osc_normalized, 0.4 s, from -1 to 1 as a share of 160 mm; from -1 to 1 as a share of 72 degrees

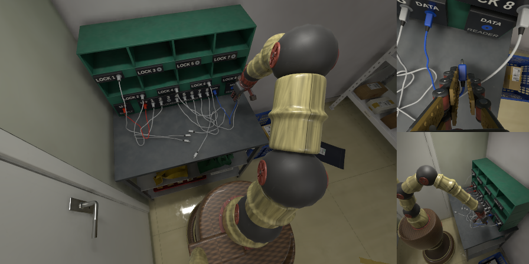R 641 -211 930, 33 -3 -94, 24 -97 11, 12. Base. Camera 42 172 1698, 48 -13 -87, -26 -97 0

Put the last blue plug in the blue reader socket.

[0.276, -0.145, -0.186, -0.004, -0.031, -0.144, 1.00, 0.000, 0.000, 0.000]
